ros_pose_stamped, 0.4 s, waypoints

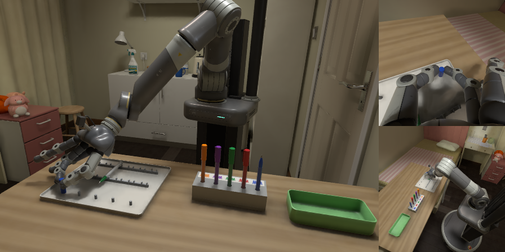R 741 -143 45, 79 -19 -58, -20 -98 4, 8, tips 0 -17 175, 30 111 168, 0 14 177, -30 111 168. Camera 1128 422 406, -85 -42 -32, -45 89 2
pose: {position: {x: 0.7409, y: -0.1434, z: 0.0452}, orientation: {x: 0.884, y: -0.083, z: 0.456, w: 0.064}}
gripper: {position: 0.0078}
thumb: {thumb_x: 0.0000, thumb_y: -0.0175, thumb_z: 0.1751}
index: {index_x: 0.0303, index_y: 0.1110, index_z: 0.1683}
middle: {middle_x: 0.0000, middle_y: 0.0137, middle_z: 0.1772}
ring: {ring_x: -0.0303, ring_y: 0.1109, ring_z: 0.1682}

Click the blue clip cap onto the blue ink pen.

pose: {position: {x: 0.7409, y: -0.1434, z: 0.0592}, orientation: {x: 0.884, y: -0.083, z: 0.456, w: 0.064}}
gripper: {position: 0.0000}
thumb: {thumb_x: 0.0000, thumb_y: -0.0069, thumb_z: 0.1713}
index: {index_x: 0.0303, index_y: 0.1035, index_z: 0.1727}
middle: {middle_x: 0.0000, middle_y: -0.0014, middle_z: 0.1707}
ring: {ring_x: -0.0303, ring_y: 0.0997, ring_z: 0.1745}
